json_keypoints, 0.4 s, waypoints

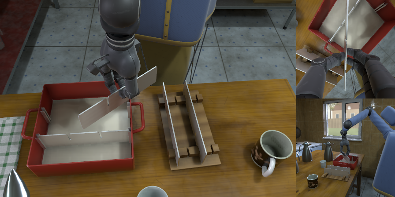R 572 6 180, -3 -8 -100, -59 -80 8, 0, tips 0 -10 176, 15 9 178, -15 10 178. Camera 961 178 714, -57 -14 -81, -25 97 1
{"arm": {"points": [575.6, 16.3, 299.2, 578.2, 14.2, 178.8, 566.4, -1.9, 180.5], "thumb": [0.0, -9.7, 176.2], "index": [15.2, 9.2, 177.6], "middle": [-15.2, 10.4, 177.5]}}

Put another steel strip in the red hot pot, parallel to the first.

{"arm": {"points": [592.0, -67.1, 293.5, 594.2, -73.0, 173.3, 576.4, -82.2, 175.0], "thumb": [0.0, 12.2, 164.6], "index": [15.2, -8.4, 169.5], "middle": [-15.2, -6.3, 169.8]}}
